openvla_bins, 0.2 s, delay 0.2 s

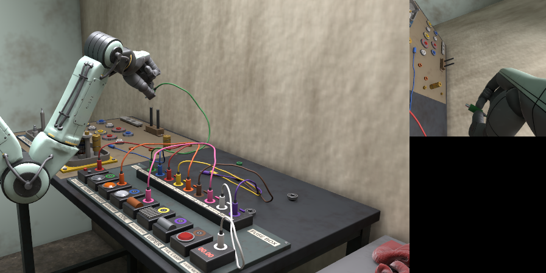R -144 -125 1233, 53 62 58, -14 -61 78, 0, tips 22 43 128, 25 67 131, 8 54 76, -13 52 67. Base. Camera 476, 2 -96 -27

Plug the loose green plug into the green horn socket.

108 142 115 133 120 103 0 128 128 128 128 128 128 128 128 128 128 128 128 128 128 128
